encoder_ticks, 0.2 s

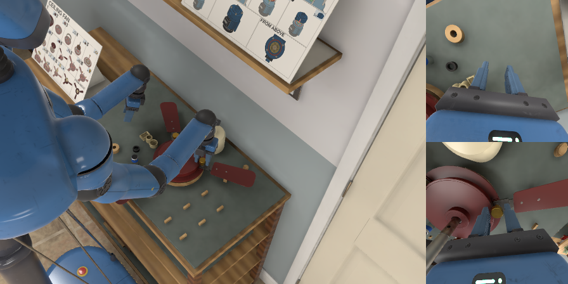R joints -18 31 61 0 -92 168, 591 -54 897, 0 0 -100, 49 -87 0, 33. L joints 8 21 74 -11 -107 -43, 506 312 888, -24 15 -96, 54 84 -1, 38. Torso joints 775. Base. Camera -131 -797 2284, 45 44 -78, 75 -66 6
1848,2397,2745,2047,1003,3962,33,2133,2287,2885,1924,829,1564,38,775,0,0,2048

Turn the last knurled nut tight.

1849,2397,2745,2047,1003,3893,40,2133,2287,2885,1924,829,1564,38,775,0,0,2048
